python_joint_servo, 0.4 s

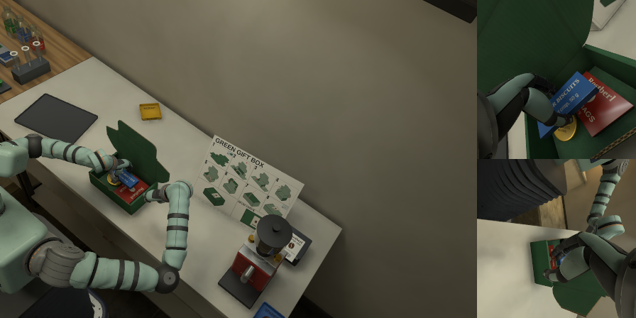R joints 47 59 -26 100 137 -102 -55, 466 -210 1021, 33 17 -93, -52 85 -3, 30, tips 12 18 104, 18 61 106, 4 61 105. L joints 61 22 -54 100 64 -116 108, 502 -1 947, 0 -1 -100, -100 1 0, 45, tips 13 -10 105, 17 -67 105, 3 -67 105. Torso joints 280. Base. Camera -137 -731 2316, 59 24 -77, 57 -80 19
right.servo_j([0.826, 1.028, -0.457, 1.750, 2.396, -1.779, -0.962])
right.gripper.move(0.030)
right.move_thumb(0.012, 0.018, 0.104)
right.move_index(0.018, 0.061, 0.106)
right.move_middle(0.004, 0.061, 0.105)
left.servo_j([1.066, 0.393, -0.935, 1.749, 1.119, -2.030, 1.893])
left.gripper.move(0.045)
left.move_thumb(0.013, -0.010, 0.105)
left.move_index(0.017, -0.067, 0.105)
left.move_middle(0.003, -0.067, 0.105)
torso.move(0.280)
base.move(0.000, 0.000, 0.000)

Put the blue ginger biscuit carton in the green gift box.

right.gripper.move(0.031)
right.move_thumb(0.013, 0.018, 0.105)
left.servo_j([1.029, 0.387, -0.972, 1.728, 1.040, -1.965, 1.870])
left.gripper.move(0.030)
left.move_thumb(0.013, -0.021, 0.104)
left.move_index(0.017, -0.059, 0.104)
left.move_middle(0.004, -0.063, 0.104)
